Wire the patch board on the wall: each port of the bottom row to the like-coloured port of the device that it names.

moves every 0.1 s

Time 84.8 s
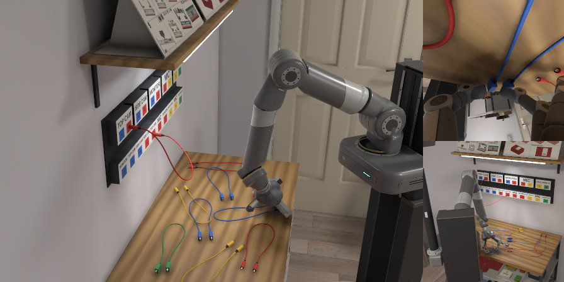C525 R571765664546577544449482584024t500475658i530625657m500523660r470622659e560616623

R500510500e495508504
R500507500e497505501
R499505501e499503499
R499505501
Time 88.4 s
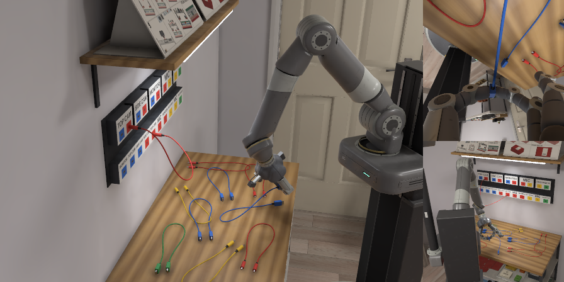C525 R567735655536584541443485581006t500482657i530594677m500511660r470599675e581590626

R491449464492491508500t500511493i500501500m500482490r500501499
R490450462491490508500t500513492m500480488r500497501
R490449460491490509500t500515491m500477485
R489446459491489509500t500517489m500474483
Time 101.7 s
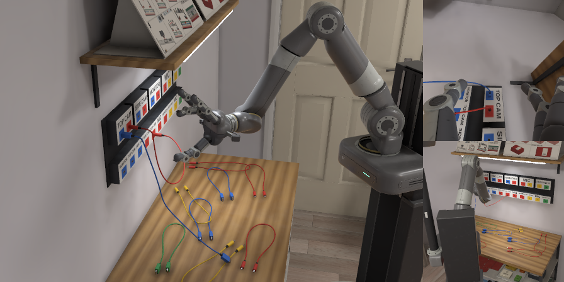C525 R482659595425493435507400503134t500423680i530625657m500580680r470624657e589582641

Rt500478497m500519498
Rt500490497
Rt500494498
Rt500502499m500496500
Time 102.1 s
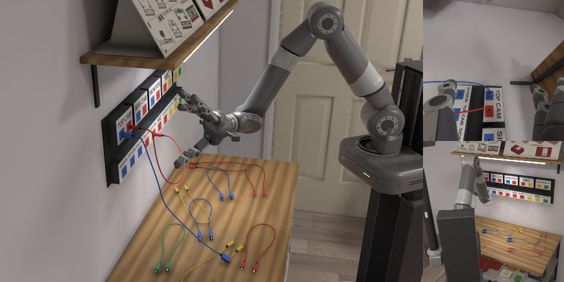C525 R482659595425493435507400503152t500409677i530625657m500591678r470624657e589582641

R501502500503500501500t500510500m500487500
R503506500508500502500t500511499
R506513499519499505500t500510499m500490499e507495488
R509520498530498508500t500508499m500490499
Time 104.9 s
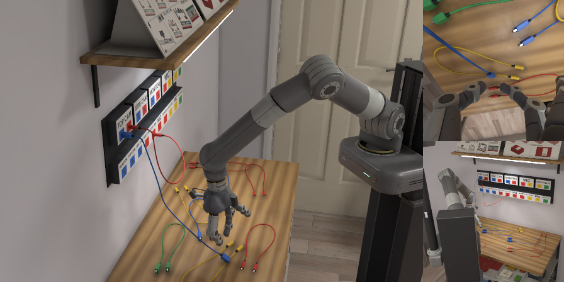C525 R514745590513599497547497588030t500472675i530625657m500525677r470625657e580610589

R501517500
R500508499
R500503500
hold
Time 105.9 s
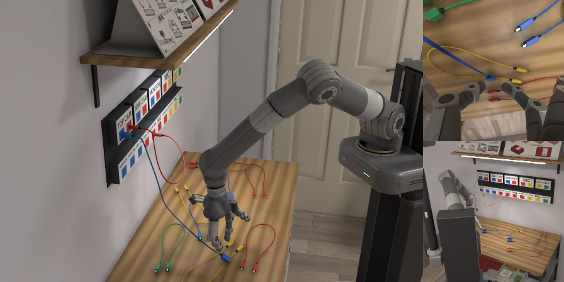C525 R514749590512599497547497588033t500471676i530625657m500527678r470625657e578614588

R501506496507497503500
R501509494511496505500
R502512492513494506500
R502514492513494505500
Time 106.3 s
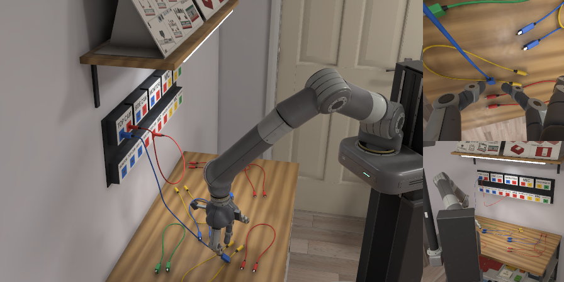C525 R514753588506599512541487590033t500471676i530625657m500527678r470625657e584618578

R501514495509496504500
R500514497505498503500
R500513499
R500512500
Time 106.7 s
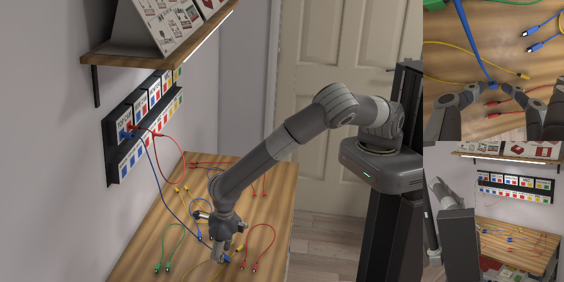C525 R514759586501598521539480590033t500471676i530625657m500527678r470625657e587625571

R500508500
hold
R500501500
hold
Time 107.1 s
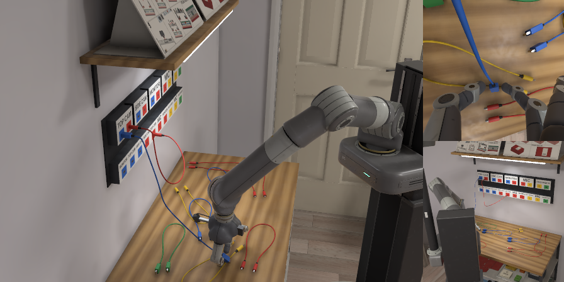C525 R514761586501598521539480590033t500471676i530625657m500527678r470625657e586627570

hold
hold
hold
Rt500505500m500495500
hold
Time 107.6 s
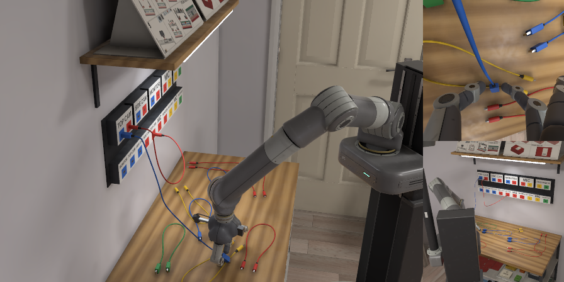C525 R514761586501598521539480590030t500472676i530625657m500525678r470625657e586627570

hold
Rt500505500m500495500
Rt500504500m500495500
Rt500504500m500495500
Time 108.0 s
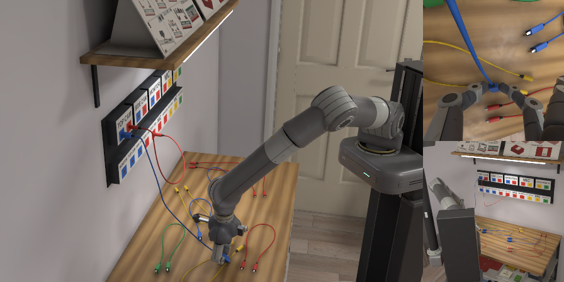C525 R514761586501598521539480590019t500477676i530625657m500520678r470625657e586627570

Rt500505500m500495500
Rt500506498i500499501m500491496r500499501
Rt500517493i500496503m500473487r500496503
Rt500527486i500492506m500457475r500493506
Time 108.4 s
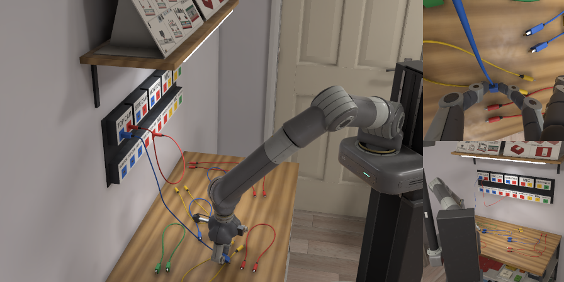C525 R514761586501598521539480590014t500480675i530622659m500518677r470622659e586627570

Rt500530484i500492507m500455472r500492507
Rt500530485i500492506m500455473r500492506
Ri500492506r500492506
Ri500491506r500492506
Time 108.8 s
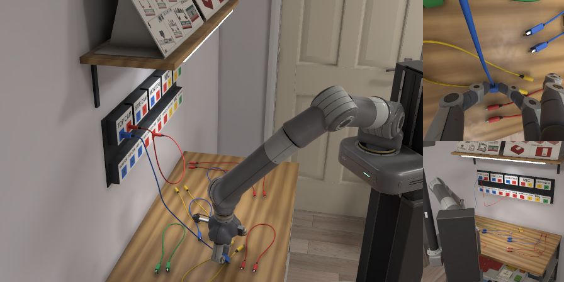C525 R514761586501598521539480590013t500481675i530609670m500518677r470613667e586627570

Ri500497502r500492505
R500499500r500493505
R500497500i500504498r500497502
R501494501r500496502
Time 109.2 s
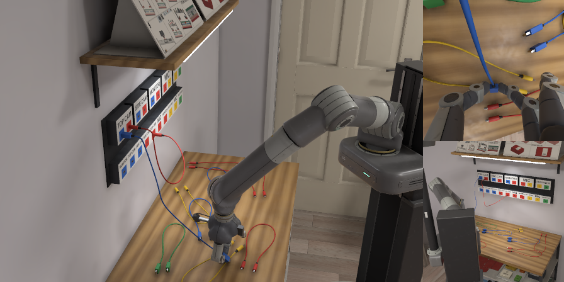C525 R514760586501598521539480590013t500481675i530606672m500518677r470607671e586626570

R501488501r500501499
R500481500
R499476499i500499500
R500476500
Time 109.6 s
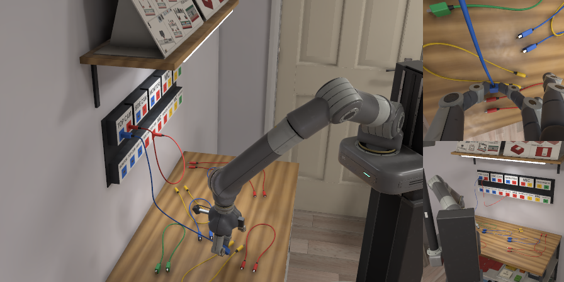C525 R514752586501598521539480590013t500481675i530607671m500518677r470603674e589621571

R500481501i500497501
R500489500i500495503
R500495500i500493504
hold
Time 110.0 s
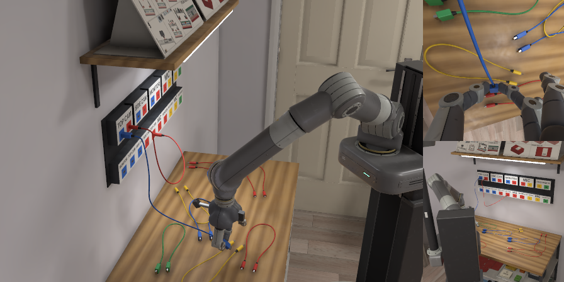C525 R514747586501598521539480590013t500481675i530601674m500518677r470603674e591618572

hold
hold
R500498500
R500494500
R502487499499502500500
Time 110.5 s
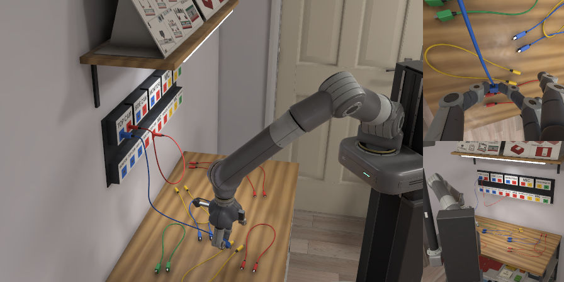C525 R514747586501598521539480590013t500481675i530599675m500518677r470603674e591617572

R506480498497505501500
R514475495492510503500
R522472493488517505500
R526471492484524507500
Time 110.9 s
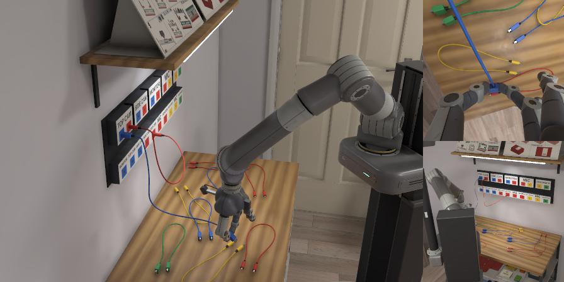C525 R520736584499599510553492584013t500481675i530599675m500518677r470603674e597605577

R527471491481528508500
R524471492480531508500
R520471493481532507500
R514472495482533505500
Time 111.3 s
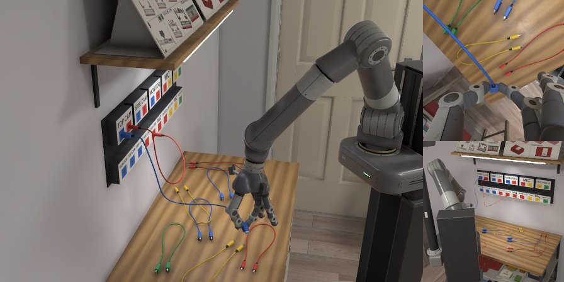C525 R530723580484598484584521549013t500481675i530599675m500518677r470603673e610585591

R509473497482533505500
R504474499482533505500
R500474501483533504500
R495475503484533503500
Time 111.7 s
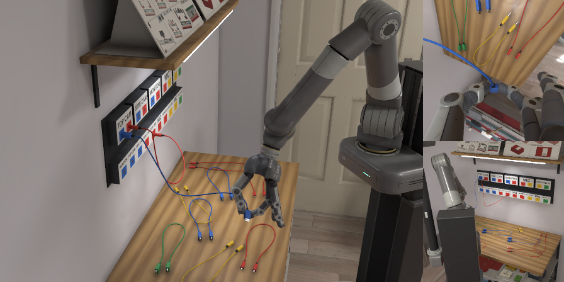C525 R532713579468591472594534501013t500481675i530599675m500518677r470603673e619574606

R491477505485533503500
R486479508485533502500
R482480510485533502500
R478481512485533501500
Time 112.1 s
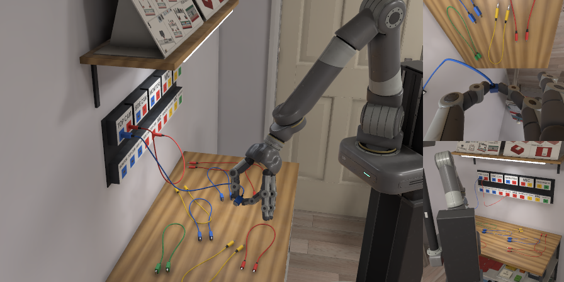C525 R526701582448581474576530442013t500481675i530599675m500518677r470603673e624570615

R475483513486532501500
R470485515487532501500
R467487516487532500500
R463489518487532500500
